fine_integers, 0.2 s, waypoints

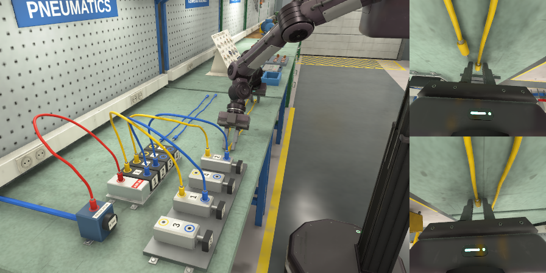R 520 -301 16, 1 -59 -81, 100 2 0, 22. L 521 243 16, 2 59 -81, -100 2 0, 22. Base. Camera 302 1161 510, 29 -85 -43, -95 -32 0
51992,-30095,1559,18443,18732,-6002,2206,52094,24281,1562,-18371,18754,5942,2203,0,0,0

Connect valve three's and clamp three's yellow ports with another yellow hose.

51942,-30063,1446,18383,18795,-5984,6,52047,24337,1423,-18378,18778,5935,0,8,6,4
